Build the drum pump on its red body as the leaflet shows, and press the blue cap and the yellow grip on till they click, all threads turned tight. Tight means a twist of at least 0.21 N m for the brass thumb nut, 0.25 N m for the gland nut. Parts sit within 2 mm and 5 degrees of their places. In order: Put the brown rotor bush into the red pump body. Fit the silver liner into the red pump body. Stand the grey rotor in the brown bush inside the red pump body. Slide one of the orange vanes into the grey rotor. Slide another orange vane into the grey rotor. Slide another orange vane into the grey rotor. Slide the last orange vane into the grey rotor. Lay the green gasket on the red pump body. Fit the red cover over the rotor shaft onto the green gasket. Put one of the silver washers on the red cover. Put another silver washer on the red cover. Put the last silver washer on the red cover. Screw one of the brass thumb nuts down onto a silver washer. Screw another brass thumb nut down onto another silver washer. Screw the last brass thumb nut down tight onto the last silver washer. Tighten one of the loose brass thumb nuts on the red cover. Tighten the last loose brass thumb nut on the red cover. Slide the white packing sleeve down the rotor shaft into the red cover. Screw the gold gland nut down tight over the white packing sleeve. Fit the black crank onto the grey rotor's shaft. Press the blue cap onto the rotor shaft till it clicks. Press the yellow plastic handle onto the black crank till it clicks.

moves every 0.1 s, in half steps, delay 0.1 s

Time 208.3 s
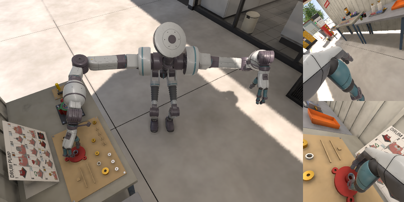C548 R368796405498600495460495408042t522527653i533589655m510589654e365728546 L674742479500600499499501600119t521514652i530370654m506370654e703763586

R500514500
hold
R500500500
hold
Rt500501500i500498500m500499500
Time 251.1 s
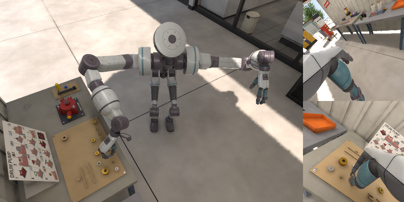C548 R425792398498600498418497443006t522540653i524577654m509555581e393700509 L674742479500600499499501600119t521514652i530370654m506370654e703763586

R434478582502510500500
R436478583502510500500
R436478583502510500500
R433478584502510500500e443540590
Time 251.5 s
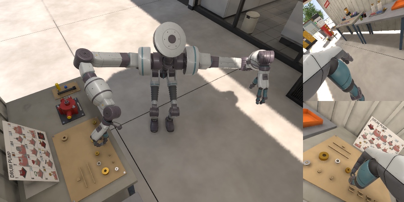C548 R411786416498600498414497448006t522540653i524577654m509555581e380702528 L674742479500600499499501600119t521514652i530370654m506370654e703763586

R433478584502510500500e445552590
R434478582502510500500e449560591
R434476582502510502500e453572590
R433476584502510502500e457590586
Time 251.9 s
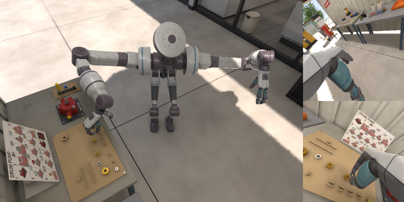C548 R397781434498600498411497454006t522540653i524577654m509555581e367713549 L674742479500600499499501600119t521514652i530370654m506370654e703763586

R434476582502510500500e465610577
R434480582504510501500
R434480582504510501500
R434478582502510500500
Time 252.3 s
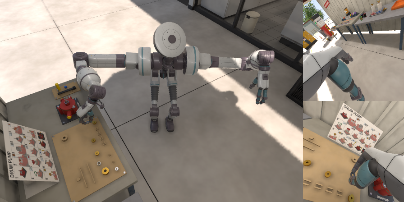C548 R383776452498600498408498461006t522540653i524577654m509555581e359738567 L674742479500600499499501600119t521514652i530370654m506370654e703763586

R441480577502510502500e504622537
R454486559504508503500e506568527
R467488543504506503500t501506498e501522529
R472490536e501500531
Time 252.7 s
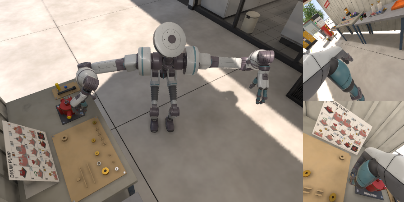C548 R371772468498600498406498467006t521540653i524577654m509555581e359765576 L674742479500600499499501600119t521514652i530370654m506370654e703763586

R472490536502504500500e501494533
R467488541502506500500e500494536
R464490547502506500500e501498543
R462486546500506500500e503498545
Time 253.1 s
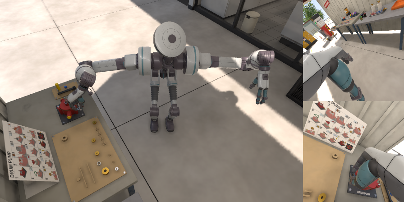C548 R364769477498600499405498470005t522541653i524577655m509555581e359765583 L674742479500600499499501600119t521514652i530370654m506370654e703763586

R457484554500506500500e504502551
R448480568502508500500e506502562
R440482579502510500500e510508564
R436486583500510500500e514516565
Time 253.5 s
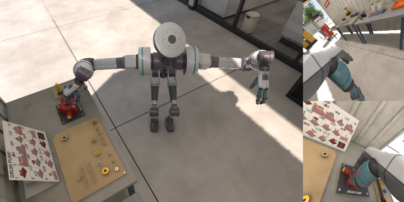C548 R355766489498600499403498475005t522541653i524577655m509555581e360766595 L674742479500600499499501600119t521514652i530370654m506370654e703763586

R436504581500510500500e518518574
R439522577500510500500e522500585
R444542572502510500500e526490598
R451558563502510502500e528498586
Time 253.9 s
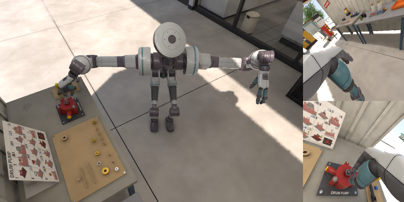C548 R341766507498600499402498482005t522541653i524577655m509555581e364768612 L674742479500600499499501600119t521514652i530370654m506370654e703763586

R464558547500508502500e526510563
R477546531500506500500
R485528516
hold
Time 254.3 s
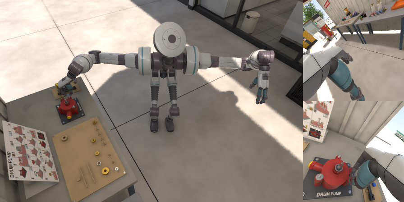C548 R333777518498600500401498488005t522541653i524577655m509555581e370769626 L674742479500600499499501600119t521514652i530370654m506370654e703763586

R500502502
hold
hold
R502500500
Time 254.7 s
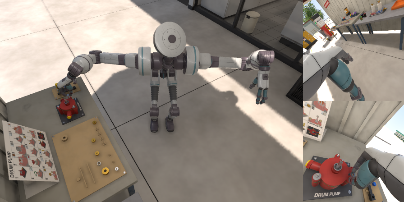C548 R332779519498600500401498489005t522541653i524577655m509555581e370770627 L674742479500600499499501600119t521514652i530370654m506370654e703763586

R504498503
R503500505
R503504505
R502508502
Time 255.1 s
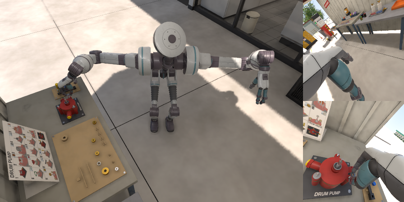C548 R332779520498600500401498489005t522541653i524577655m509555581e371770628 L674742479500600499499501600119t521514652i530370654m506370654e703763586

R500510500
R500510498
R500510498
R500510500
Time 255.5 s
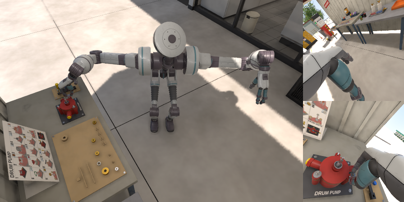C548 R333781520498600500401498489005t522541653i524577655m509555581e371771629 L674742479500600499499501600119t521514652i530370654m506370654e703763586

R500510500
R500510500
R500512500
R500512500
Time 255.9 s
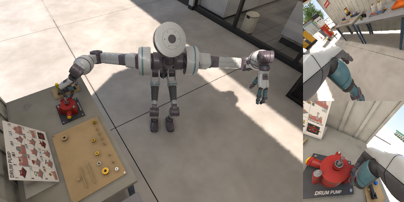C548 R333783520498600500401498489005t522541653i524578655m509555581e372771629 L674742479500600499499501600119t521514652i530370654m506370654e703763586

R500510500
R500508500
hold
hold
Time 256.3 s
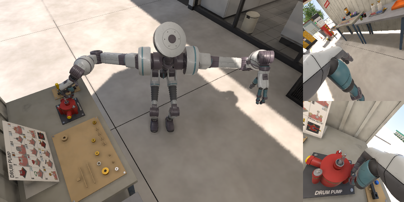C548 R332785520498600500401498489005t522541653i524578655m509555581e372772630 L674742479500600499499501600119t521514652i530370654m506370654e703763586

hold
Rt500502500i500497500
Rt500501500i500499500
Rt500499500i500501500
hold
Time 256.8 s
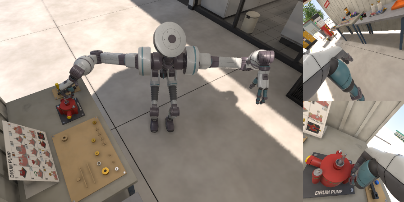C548 R333785520498600500401498489006t522540653i523578655m509555581e372772630 L674742479500600499499501600119t521514652i530370654m506370654e703763586

Rt500499500i500501500
R500498500t500499500i500501500
R500488500t500497500i499503500
R500478502
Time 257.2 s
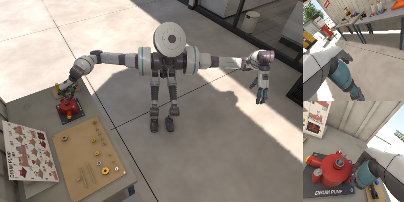C548 R333785520498600500401498489008t522539653i523580655m509555581e372772630 L674742479500600499499501600119t521514652i530370654m506370654e703763586

R500476502t500497500i500501500m500500503e495488493
R500478500t500497500m500501505
R500486498i500500499m500501506
Ri500501500m500501505
